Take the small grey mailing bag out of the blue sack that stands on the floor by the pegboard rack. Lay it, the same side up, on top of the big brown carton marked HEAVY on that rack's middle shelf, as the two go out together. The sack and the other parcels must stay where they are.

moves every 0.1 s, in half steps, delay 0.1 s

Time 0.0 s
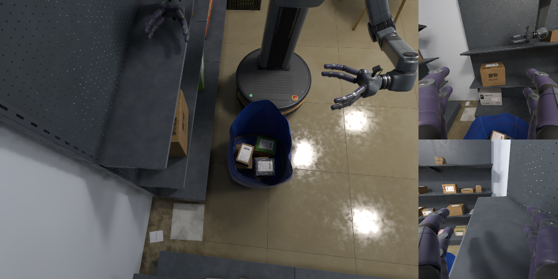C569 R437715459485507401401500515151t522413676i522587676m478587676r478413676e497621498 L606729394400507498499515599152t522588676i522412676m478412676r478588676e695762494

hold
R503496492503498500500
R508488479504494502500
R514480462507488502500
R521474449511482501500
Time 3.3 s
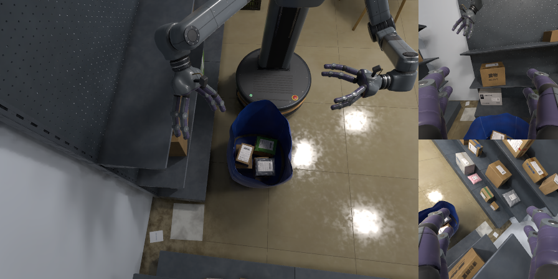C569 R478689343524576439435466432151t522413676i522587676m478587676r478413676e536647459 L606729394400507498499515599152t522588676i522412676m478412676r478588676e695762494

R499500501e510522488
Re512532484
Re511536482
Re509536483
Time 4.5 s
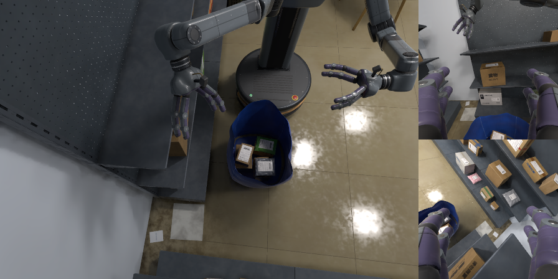C569 R478689343523576439435466432151t522413676i522587676m478587676r478413676e539670450 L606729394400507498499515599152t522588676i522412676m478412676r478588676e695762494

Re492540491
Re489540491
Re489542494
Re487538495
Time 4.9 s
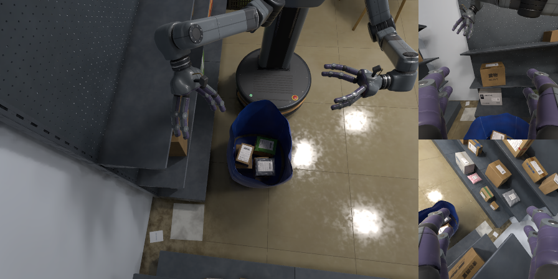C569 R478689343523576439435466432151t522413676i522587676m478587676r478413676e538676449 L606729394400507498499515599152t522588676i522412676m478412676r478588676e695762494

Re482540495
Re478544496
R499502499499500499500e479540498
Re476536497
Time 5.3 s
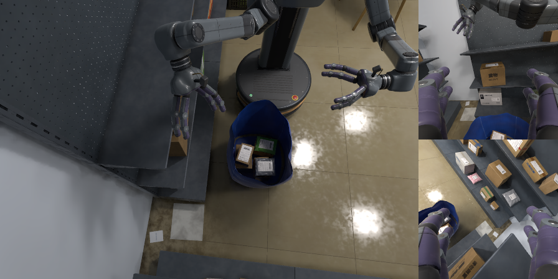C569 R478689343523576439435466433151t522413676i522587676m478587676r478413676e533687447 L606729394400507498499515599152t522588676i522412676m478412676r478588676e695762494

Re473540500
R500500503e472540502 Le500500500
Re470536503
R499500501e463534504
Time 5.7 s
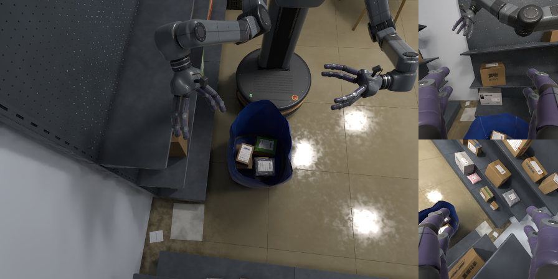C569 R478689343523576439435466433151t522413676i522587676m478587676r478413676e529694447 L606729394400507498499515599152t522588676i522412676m478412676r478588676e695762494

Re463534507
Re461532508
Re460530509
Re458526511
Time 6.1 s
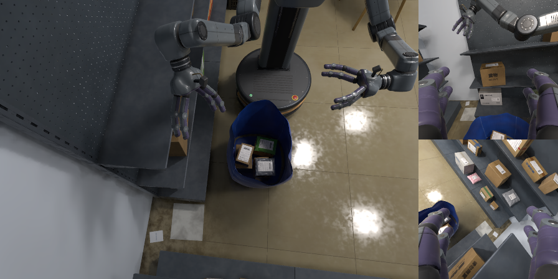C569 R478689343523576439435466433151t522413676i522587676m478587676r478413676e521701449 L606729394400507498499515599152t522588676i522412676m478412676r478588676e695762494

Re460524512
hold
hold
hold
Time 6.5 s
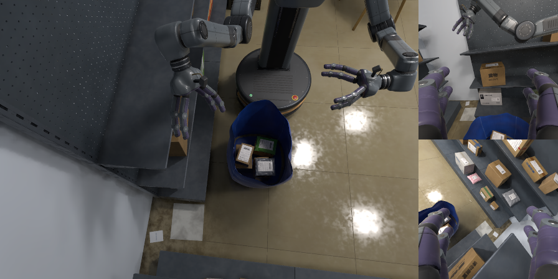C569 R477689343524575439435466433151t522413676i522587676m478587676r478413676e514706451 L606729394400507498499515599152t522588676i522412676m478412676r478588676e695762494

hold
hold
R513508502497498503500
R528516501494494508500
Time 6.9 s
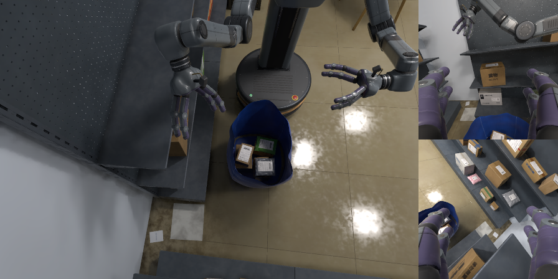C569 R478689343524575438435465433151t522413676i522587676m478587676r478413676e514706451 L606729394400507498499515599152t522588676i522412676m478412676r478588676e695762494

R545526502491490514500
R559532503489488518500
R571544503488486522500
R579550504485484525500e537588529
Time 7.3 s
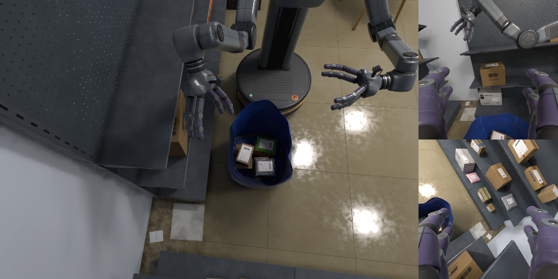C569 R491697344519572434447451431151t522413676i522587676m478587676r478413676e522722453 L606729394400507498500515599152t522588676i522412676m478412676r478588676e695762494

R583556505486482526500
R582556507487482528500
R582558507489484529500
R579560506489484529500
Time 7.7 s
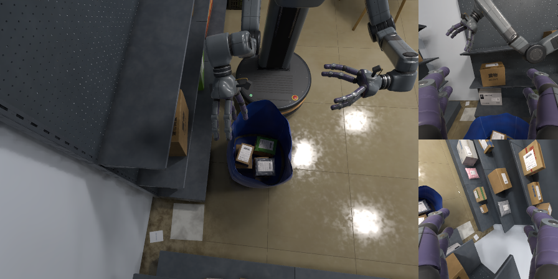C569 R506707345513569429465436431151t522413676i522587676m478587676r478413676e528736460 L606729394400507499500515599152t522588676i522412676m478412676r478588676e695762494

R578560505490482528500
R576562506493482528500
R575564508494482529500
R573568506493482531500
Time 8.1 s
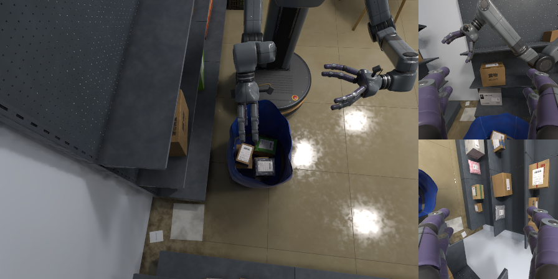C569 R525723346507566425493426433151t522413676i522587676m478587676r478413676e533753472 L606729394400507499500515599152t522588676i522412676m478412676r478588676e695762494

R571570506494482529500
R569572507496480528500
R568574509497480530500
R565578509497480530500
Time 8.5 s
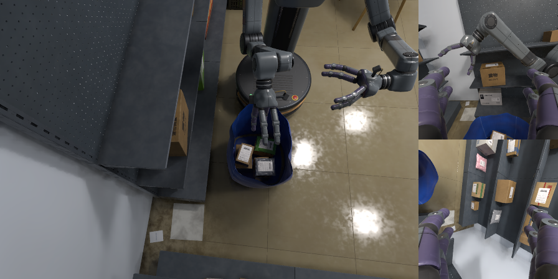C569 R538736347503565424516425436151t522413676i522587676m478587676r478413676e533760480 L606729394400507498500515599152t522588676i522412676m478412676r478588676e695762494

R562580508499480528500
R560584510500478527500
R558586510503478527500
R550586511503478527500
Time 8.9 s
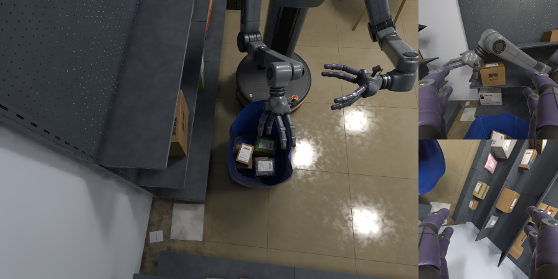C569 R553757350500565424545432442151t522413676i522587676m478587676r478413676e531767490 L606729394400507498499515599152t522588676i522412676m478412676r478588676e695762494

R542578510503478521500
R532568509504482516500
R524552505502486511500
R517536504502490509500
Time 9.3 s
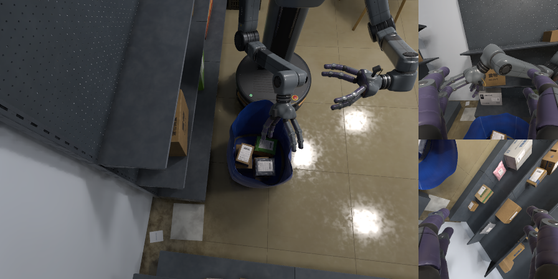C569 R560770351501567426561440447151t522413676i522587676m478587676r478413676e529769493 L606729394400507498499515599152t522588676i522412676m478412676r478588676e695762494

R507518502
R501504501500498500500
hold
hold
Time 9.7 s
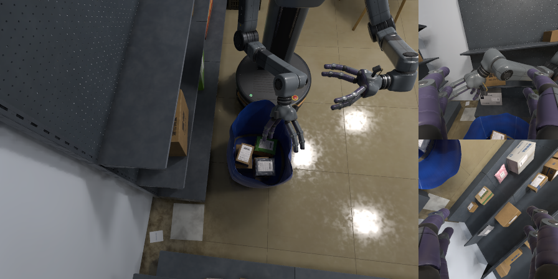C569 R562774352502567426564443449151t522413676i522587676m478587676r478413676e528769494 L606729394400507498499515599152t522588676i522412676m478412676r478588676e695762494

hold
R500500500
Re486496497
Re458488487
Re437480482
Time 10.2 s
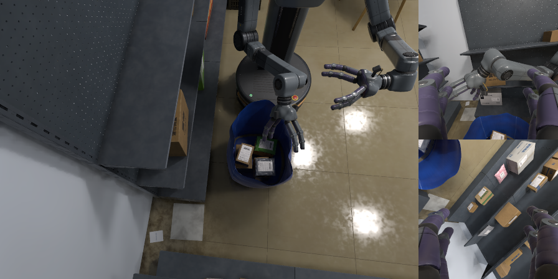C569 R562774352502568426564442449151t522413676i522587676m478587676r478413676e527769494 L607729394400507498499515599152t522588676i522412676m478412676r478588676e695762494

Re433476480
Re434472479
Re437468479
R500498500e440464479
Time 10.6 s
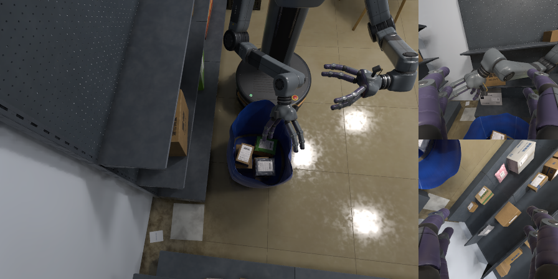C569 R562774352501567426564442449151t522413676i522587676m478587676r478413676e513764490 L606729394400507498499515599152t522588676i522412676m478412676r478588676e695762494

Re443460479
Re444458478
Re449456479
Re453454478
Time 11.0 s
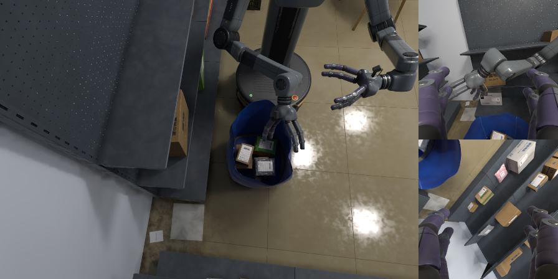C569 R562774352501567426564442449151t522413676i522587676m478587676r478413676e498753484 L606729394400507498499515599152t522588676i522412676m478412676r478588676e695762494

Re456452478
Re460450480
Re463448480
Re467448479
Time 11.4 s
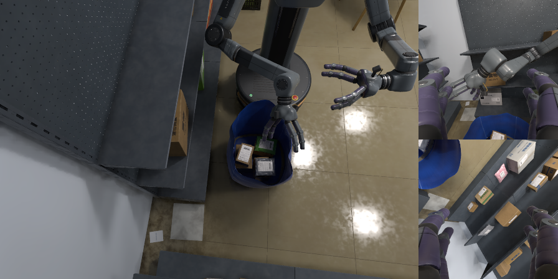C569 R562774352501567426564442449151t522413676i522587676m478587676r478413676e490742480 L606729394400507498499515599152t522588676i522412676m478412676r478588676e695762494

Re471448480
Re474446480
Re477446481
Re480446481
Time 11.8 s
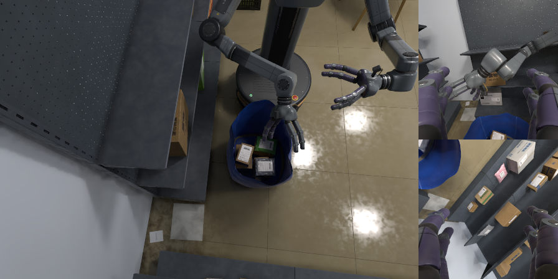C569 R562774352501567426564442449151t522413676i522587676m478587676r478413676e484731475 L606729394400507498499515599152t522588676i522412676m478412676r478588676e695762494

Re484446482
Re487446482
Re488446484
Re491446484
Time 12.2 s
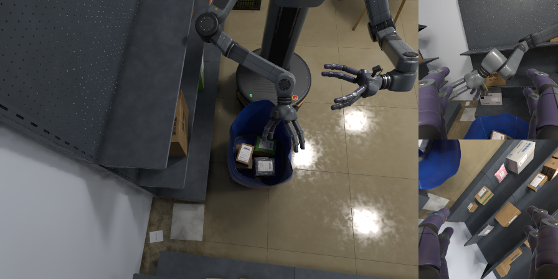C569 R562774352501567426564442449151t522413676i522587676m478587676r478413676e481720472 L606729394400507498499515599152t522588676i522412676m478412676r478588676e695762494

Re494444484
Re496444484
Re499444484
Re502444485
